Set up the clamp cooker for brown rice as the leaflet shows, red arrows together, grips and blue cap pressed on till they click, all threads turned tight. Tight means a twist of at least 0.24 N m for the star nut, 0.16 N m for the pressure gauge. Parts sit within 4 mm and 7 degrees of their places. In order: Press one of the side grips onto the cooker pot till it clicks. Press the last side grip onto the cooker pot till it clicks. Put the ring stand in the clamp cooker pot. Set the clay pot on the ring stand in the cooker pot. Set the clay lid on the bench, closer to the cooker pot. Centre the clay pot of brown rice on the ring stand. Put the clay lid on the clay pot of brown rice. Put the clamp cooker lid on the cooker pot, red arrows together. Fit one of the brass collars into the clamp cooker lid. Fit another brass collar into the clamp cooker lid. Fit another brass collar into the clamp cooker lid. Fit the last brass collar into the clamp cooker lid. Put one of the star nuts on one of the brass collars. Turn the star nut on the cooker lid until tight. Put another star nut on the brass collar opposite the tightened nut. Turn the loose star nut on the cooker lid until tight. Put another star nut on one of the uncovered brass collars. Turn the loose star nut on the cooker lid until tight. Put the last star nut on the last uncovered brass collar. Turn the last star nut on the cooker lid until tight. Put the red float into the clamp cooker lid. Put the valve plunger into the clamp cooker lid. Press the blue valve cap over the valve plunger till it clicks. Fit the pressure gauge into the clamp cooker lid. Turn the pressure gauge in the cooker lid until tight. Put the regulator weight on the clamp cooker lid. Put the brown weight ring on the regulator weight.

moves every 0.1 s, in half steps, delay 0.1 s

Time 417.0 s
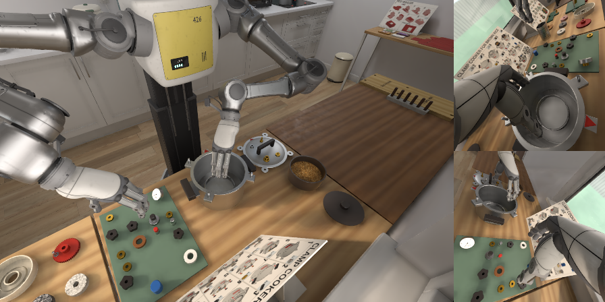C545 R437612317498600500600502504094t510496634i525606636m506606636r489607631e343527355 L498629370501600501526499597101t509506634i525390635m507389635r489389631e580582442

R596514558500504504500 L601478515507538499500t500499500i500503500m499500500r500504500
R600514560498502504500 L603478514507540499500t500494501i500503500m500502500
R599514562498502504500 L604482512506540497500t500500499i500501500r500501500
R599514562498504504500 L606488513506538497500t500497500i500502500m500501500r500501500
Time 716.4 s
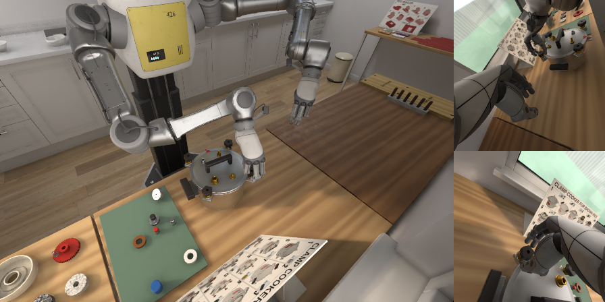C545 R521632360499600500544500410041t514522634i526579636m507579635r489544570e421598363 L564614412500600500530500595032t515473635i526426636m507425636r489457571e573536519

R494496499501390498500r500500501
R497496501503390499500
R499496502503390499500e454434451
R497496501504390497500
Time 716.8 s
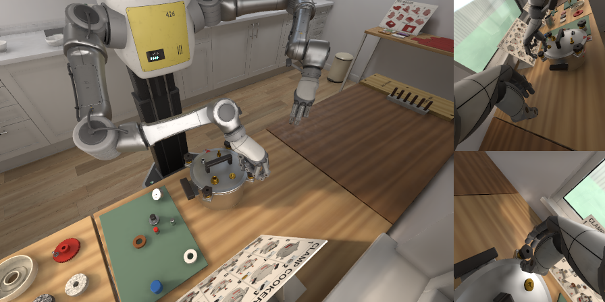C545 R520632360498600499594501467040t514522634i525579636m507579635r489544571e409588352 L564613411500600500530500595032t515473635i526426636m507425636r489457571e573536519

R496494498504392497500
R496494498504394497500
R498494499504396497500
R499494502503394499500
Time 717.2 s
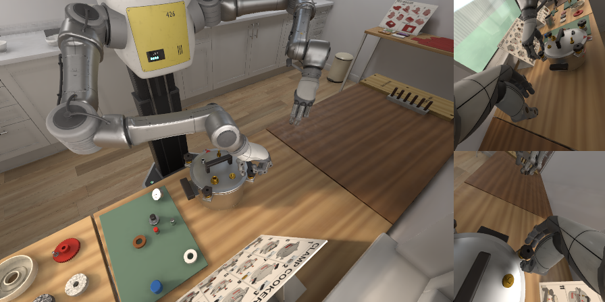C545 R520632360499600499591501542040t514522634i525579636m507579635r489544571e412573347 L564613411500600500530500595032t515473635i526426636m507425636r489457571e573536519

R501494503503390499500t500501500i500498500m500499500
R500494504503388499500t501504500i500494500m500495500
R499494506503396499500t501508500i500491500m500492500
R497494505502434501500t502510500i500494500m500490500
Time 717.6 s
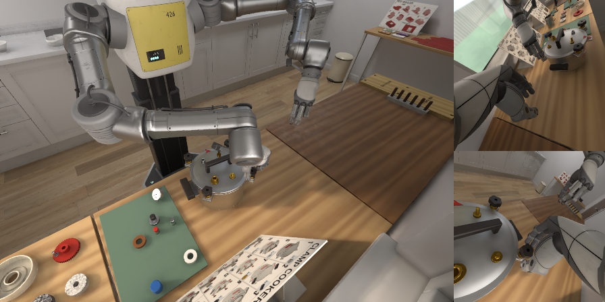C545 R521632360501600499536500593035t514525634i525576636m507576635r489544571e432570355 L564614411500600500530500595032t515473635i526426636m507425636r489457571e573536519

R495496504501482503500t500503500i500500499m500495500
R493498501501542503500t500500499i500498499m500501500
R494498499499588502500t501510497i499492498m500497498r500500498
R493498496500610500500t502522493i499487497m500492496r500500497e392516452
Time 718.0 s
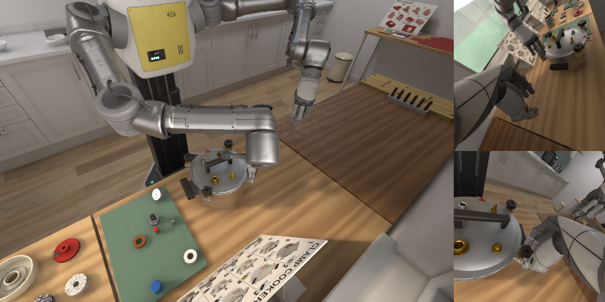C545 R521632360500600500537500593029t515527634i526573635m507572635r489544571e427572353 L564614411500600500530500595032t515473635i526426636m507425636r489457571e573536519

R496498500500612500500t503527491i498485496m500486494r500500497e403506462
R496498503501608498500t502525492i498484496r500500497
R496498503499606497500t502524493r500500497e438536492
R496498503499606497500t502525492r500500497
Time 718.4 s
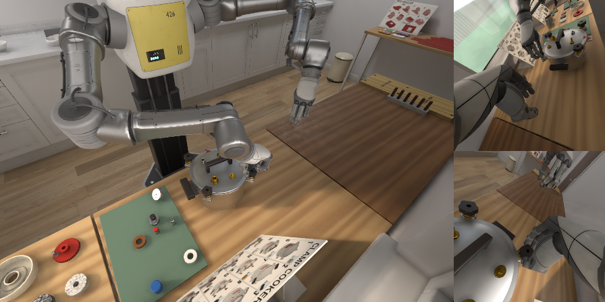C545 R520632360498600500592502540025t515530633i526572635m507571635r489544568e410574347 L564613411500600500530500595032t515473635i526426636m507425636r489457571e573536519

R496498503499612497500t502525491r500500497
R496498503499616497500t502526491m499488495r500501497
R498498504499618497500t502525491r500501497
R499498502498618499500t502525491r500501497
